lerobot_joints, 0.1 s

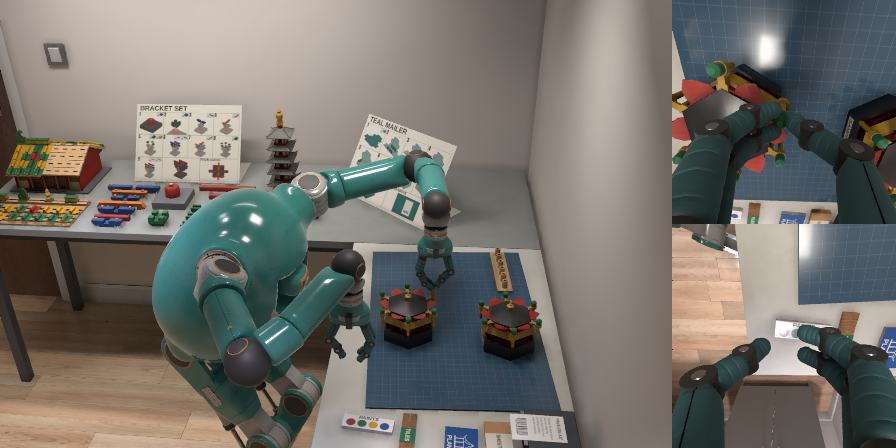R joints 100 77 -45 127 -75 104 -125, 406 -205 923, 0 0 -100, 94 35 0, 24, tips 0 -21 145, 12 20 146, -12 20 147. L joints 111 70 -65 111 99 -96 -92, 482 173 892, 0 0 -100, 94 35 0, 3, tips 0 10 144, 12 -10 146, -12 -9 147. Torso joints 355. Base. Camera 944 -1391 2008, -37 78 -50, 91 41 -3
{"right_j1.pos": 100.2, "right_j2.pos": 76.8, "right_j3.pos": -45.3, "right_j4.pos": 126.7, "right_j5.pos": -75.4, "right_j6.pos": 104.1, "right_j7.pos": -124.6, "right_grip.pos": 19, "right_thumb_x.pos": 0.0, "right_thumb_y.pos": -21.0, "right_thumb_z.pos": 145.4, "right_index_x.pos": 11.5, "right_index_y.pos": 20.0, "right_index_z.pos": 146.3, "right_middle_x.pos": -11.5, "right_middle_y.pos": 20.0, "right_middle_z.pos": 146.9, "left_j1.pos": 111.0, "left_j2.pos": 69.6, "left_j3.pos": -65.1, "left_j4.pos": 111.3, "left_j5.pos": 98.9, "left_j6.pos": -95.5, "left_j7.pos": -91.8, "left_grip.pos": 2, "left_thumb_x.pos": 0.0, "left_thumb_y.pos": 10.1, "left_thumb_z.pos": 144.4, "left_index_x.pos": 11.5, "left_index_y.pos": -10.4, "left_index_z.pos": 146.4, "left_middle_x.pos": -11.5, "left_middle_y.pos": -9.3, "left_middle_z.pos": 146.6, "t1.pos": 354.8, "forward.pos": 0.0, "left.pos": 0.0, "turn_left.pos": 0.0}

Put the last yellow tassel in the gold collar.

{"right_j1.pos": 100.2, "right_j2.pos": 76.8, "right_j3.pos": -45.3, "right_j4.pos": 126.7, "right_j5.pos": -75.4, "right_j6.pos": 104.1, "right_j7.pos": -124.6, "right_grip.pos": 19, "right_thumb_x.pos": 0.0, "right_thumb_y.pos": -20.8, "right_thumb_z.pos": 145.3, "right_index_x.pos": 11.5, "right_index_y.pos": 19.4, "right_index_z.pos": 146.4, "right_middle_x.pos": -11.5, "right_middle_y.pos": 20.1, "right_middle_z.pos": 146.8, "left_j1.pos": 108.8, "left_j2.pos": 69.3, "left_j3.pos": -65.8, "left_j4.pos": 111.9, "left_j5.pos": 96.8, "left_j6.pos": -93.7, "left_j7.pos": -91.7, "left_grip.pos": 0, "left_thumb_x.pos": 0.0, "left_thumb_y.pos": 5.7, "left_thumb_z.pos": 142.5, "left_index_x.pos": 11.5, "left_index_y.pos": -6.3, "left_index_z.pos": 145.0, "left_middle_x.pos": -11.5, "left_middle_y.pos": -5.4, "left_middle_z.pos": 145.2, "t1.pos": 354.8, "forward.pos": 0.0, "left.pos": 0.0, "turn_left.pos": 0.0}
